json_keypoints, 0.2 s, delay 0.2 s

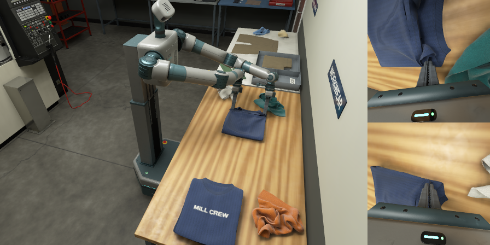R 540 159 859, 0 -31 -95, -1 95 -31, 4. L 771 163 858, 1 -37 -93, -1 93 -37, 2. Base. Camera 711 -1368 1941, -27 72 -63, 94 34 -2
{"right": {"points": [539.5, 196.4, 972.7, 539.8, 148.1, 862.2, 539.5, 170.6, 854.9]}, "left": {"points": [769.9, 207.7, 969.0, 770.8, 173.4, 853.5, 771.0, 152.5, 861.9]}, "base": [0.0, 0.0, 0.000]}

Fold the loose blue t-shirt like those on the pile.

{"right": {"points": [539.8, 195.6, 973.5, 540.0, 141.1, 864.9, 539.6, 177.9, 853.3]}, "left": {"points": [770.5, 207.7, 968.7, 771.1, 181.4, 850.2, 771.6, 146.5, 863.8]}}
